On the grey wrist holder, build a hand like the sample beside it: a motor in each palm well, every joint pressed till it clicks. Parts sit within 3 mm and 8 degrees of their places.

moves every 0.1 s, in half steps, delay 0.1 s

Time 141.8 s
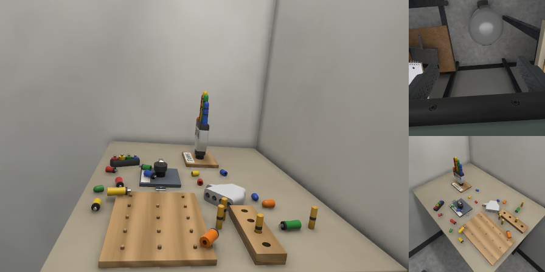C512 R464508281500600500483500599110e380418295

hold
B500503500
B500510500
B500519499
B500529499
B500538499
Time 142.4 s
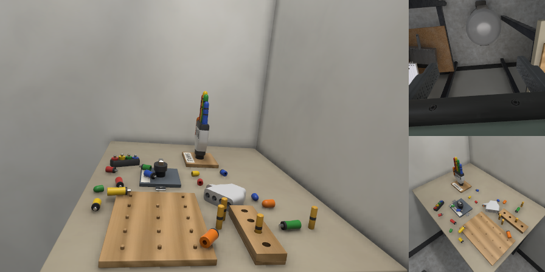C512 R463508286500600500483500599110e380418299

B500546499
B500553499
B500558499
B500562499
B499564498
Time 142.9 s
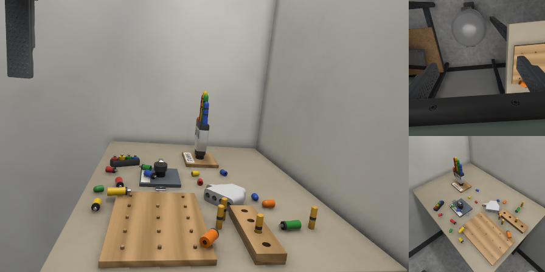C512 R458508314500600500484500599110e375418325

B499566498
B500566498
B500565499
B499562499
B499558499
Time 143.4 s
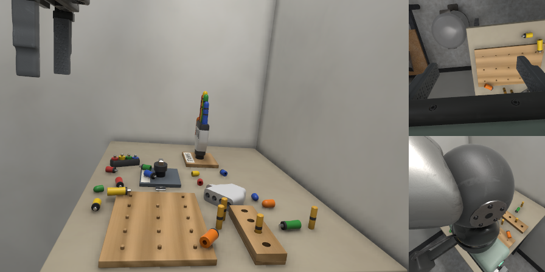C512 R451508353500600500484500599110e368418368

B500552498
B499546498
B499538499
B500530500
B500521500
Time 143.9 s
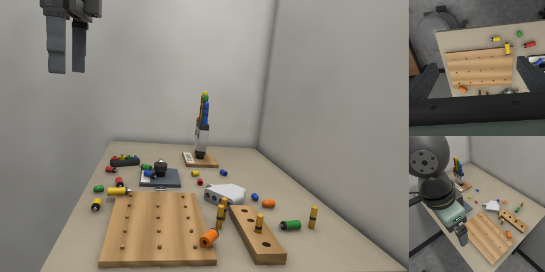C512 R447508375500600500485500599110e364418389

B500511500
hold
hold
hold
hold
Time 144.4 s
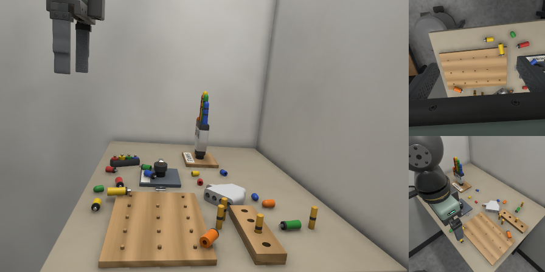C512 R447508379500600500485500599110e363418394

hold
R513494505502494498500
R530488514505488493500
R553482525509480486500
R575474533512470479500
R591474539513464477500
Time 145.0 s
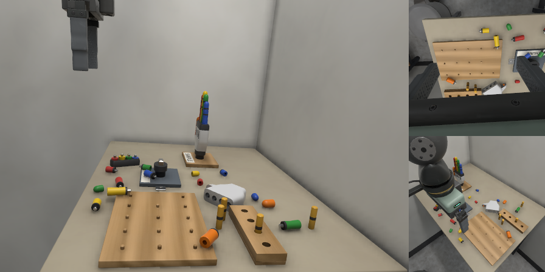C512 R454505382506600504476498597110e366418394

R595478542513462475500
R591484541513462475500
R582488539513466477500
R562492529510476481500
R539496518508484488500
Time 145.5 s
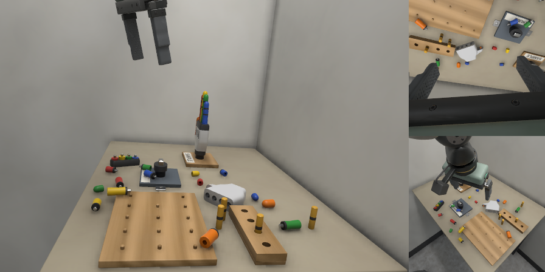C512 R480499394524594523441496581110e379423392

R516498509
hold
R500500500500500498500
hold
hold
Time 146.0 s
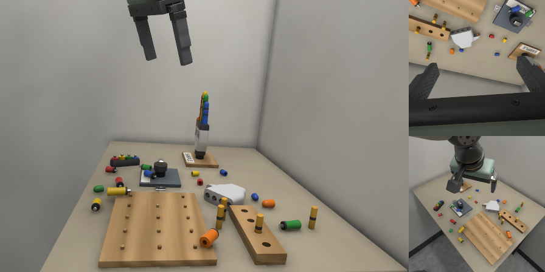C512 R483499396527593526437497577110e380424392

hold
hold
R507512503500496500500
R516530507498492500500
R532556513497486503500
R542578521495480503500
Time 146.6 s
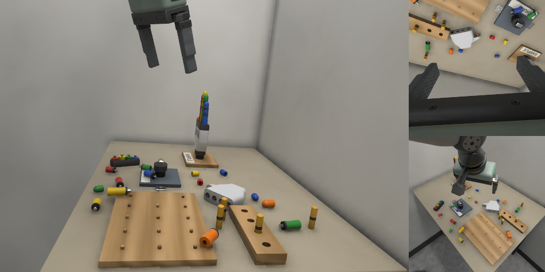C512 R486504397526593526433497575110e383425391

R550592524494474501500
R555596525494472501500
R556598522494474501500
R556598522494474501500
R556596522494474501500
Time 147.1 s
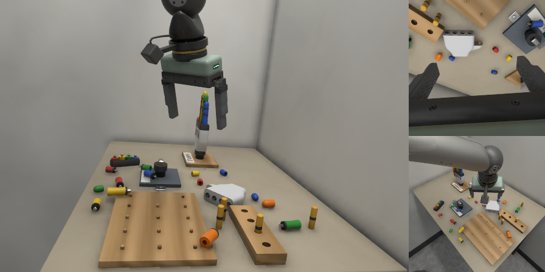C512 R502532404516595526416499554110e409443390

R556598520494474501500
R551592519494476501500
R547584518496478501500
R534570515498488498500
R521556510498496498500
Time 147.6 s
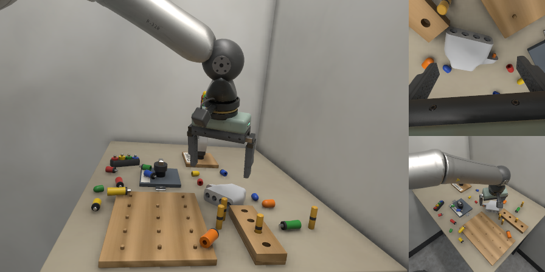C512 R515555409509597525407499536110e424463392

R510534506
R503522503500500500500
R500508502
hold
hold
